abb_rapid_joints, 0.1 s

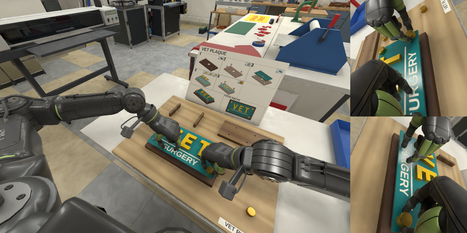R joints 75 33 -86 130 56 -64 39, 338 16 73, 1 0 -100, 49 87 1, 10, tips 9 28 124, 18 62 126, 6 44 69, -10 42 62, -21 41 56. L joints 70 68 -77 123 99 -55 -31, 364 176 72, 1 -1 -100, -19 98 -1, 19, tips 15 -23 124, 15 -71 126, 6 -43 74, -10 -40 66, -21 -39 59. Torso joints 408. Base. Camera 94 33 530, 65 29 -70, 40 -92 0
T_ROB_R: MoveAbsJ [75.4,33.4,-85.8,129.6,55.6,-64.2,38.5], vmax, fine, tool0;
T_ROB_R: g_MoveTo 9.6;
T_ROB_R: Set_thumb [9.4,28.5,124.3];
T_ROB_R: Set_index [18.5,61.6,125.7];
T_ROB_R: Set_middle [6.3,44.5,68.9];
T_ROB_R: Set_ring [-9.9,41.8,62.0];
T_ROB_R: Set_little [-21.2,40.7,55.7];
T_ROB_L: MoveAbsJ [69.9,68.4,-77.1,122.9,98.6,-55.5,-31.2], vmax, fine, tool0;
T_ROB_L: g_MoveTo 19.4;
T_ROB_L: Set_thumb [14.8,-22.5,124.4];
T_ROB_L: Set_index [15.0,-70.6,125.9];
T_ROB_L: Set_middle [6.5,-43.2,74.4];
T_ROB_L: Set_ring [-9.7,-40.2,65.8];
T_ROB_L: Set_little [-21.3,-39.4,59.3];
Set_torso [407.7];
Set_base [0.0,0.0,0.0];

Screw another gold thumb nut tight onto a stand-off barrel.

T_ROB_R: MoveAbsJ [75.5,33.3,-85.8,129.4,55.8,-64.3,38.5], vmax, fine, tool0;
T_ROB_R: g_MoveTo 0.4;
T_ROB_R: Set_thumb [16.4,33.5,122.8];
T_ROB_R: Set_index [16.2,57.1,124.2];
T_ROB_R: Set_middle [6.2,44.4,68.4];
T_ROB_R: Set_ring [-10.0,41.7,61.6];
T_ROB_R: Set_little [-21.2,40.7,55.2];
T_ROB_L: MoveAbsJ [68.8,68.0,-78.2,122.5,97.2,-54.8,-31.4], vmax, fine, tool0;
T_ROB_L: g_MoveTo 29.2;
T_ROB_L: Set_thumb [14.8,-18.2,125.4];
T_ROB_L: Set_index [14.0,-80.8,127.0];
T_ROB_L: Set_middle [6.4,-43.2,74.5];
T_ROB_L: Set_ring [-9.7,-40.3,65.6];
T_ROB_L: Set_little [-21.0,-39.3,59.4];
